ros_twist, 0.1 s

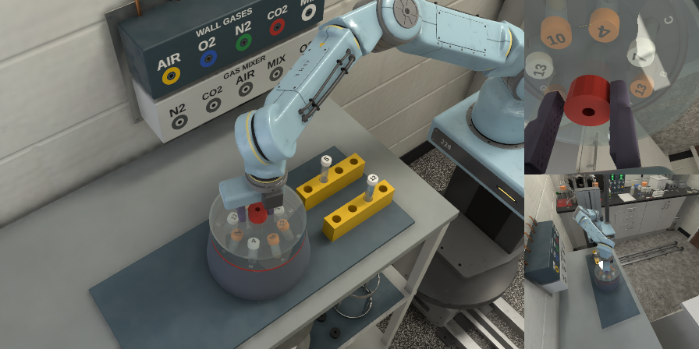R 714 -47 160, 0 1 -100, -95 31 0, 40. Base. Camera 1034 399 966, -35 -50 -79, -82 58 -1

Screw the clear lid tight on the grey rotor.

twist: {linear: {x: -0.026, y: 0.006, z: 0.039}, angular: {x: 0.00, y: 0.00, z: 0.04}}
gripper: {position: 0.051}
cmd_vel: {linear: {x: 0.000, y: 0.000}, angular: {z: 0.00}}
